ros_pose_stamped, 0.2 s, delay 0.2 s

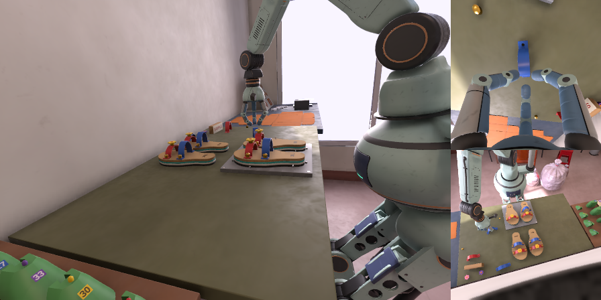R 410 -260 70, 0 0 -100, 95 -31 0, 24, tips 0 -21 144, 17 10 144, -16 10 144. Base. Camera 199 699 254, 33 -90 -29, -94 -32 -8
pose: {position: {x: 0.4096, y: -0.2605, z: 0.0700}, orientation: {x: 0.810, y: 0.587, z: 0.001, w: 0.001}}
gripper: {position: 0.0238}
thumb: {thumb_x: 0.0000, thumb_y: -0.0210, thumb_z: 0.1443}
index: {index_x: 0.0170, index_y: 0.0099, index_z: 0.1437}
middle: {middle_x: -0.0165, middle_y: 0.0095, middle_z: 0.1437}
base: {forward: 0.0000, left: 0.0000, turn_left: 0.000}

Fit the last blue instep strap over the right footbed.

pose: {position: {x: 0.4076, y: -0.2614, z: 0.0700}, orientation: {x: 0.797, y: 0.604, z: 0.001, w: 0.001}}
gripper: {position: 0.0369}
thumb: {thumb_x: 0.0000, thumb_y: -0.0266, thumb_z: 0.1472}
index: {index_x: 0.0231, index_y: 0.0130, index_z: 0.1467}
middle: {middle_x: -0.0226, middle_y: 0.0136, middle_z: 0.1469}
